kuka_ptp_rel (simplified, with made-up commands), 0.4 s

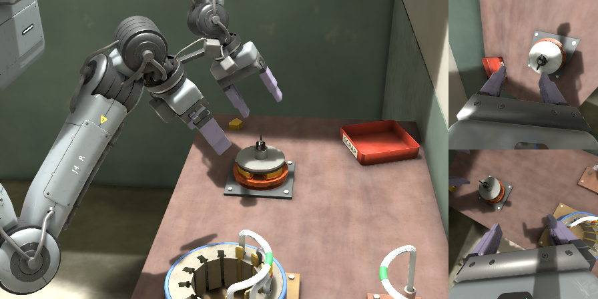R joints 19 4 -52 128 30 -110 171, 395 38 248, 39 31 -87, 61 -79 -1, 94. L joints 53 61 -58 127 -84 -41 -125, 463 286 189, 50 4 -87, -87 1 -50, 70. Torso joints 501. Base. Camera 579 -861 740, -15 85 -50, 99 15 -3

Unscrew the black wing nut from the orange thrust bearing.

R: PTP_REL {A1 0.64, A2 -0.26, A3 0.10, A4 0.16, A5 -0.12, A6 -0.82, A7 0.22}
L: PTP_REL {A1 7.74, A2 -0.01, A3 -7.96, A4 -1.97, A5 0.69, A6 5.00, A7 2.53}
L: GRIP(46.0)
SET_torso({t1 -4.8})
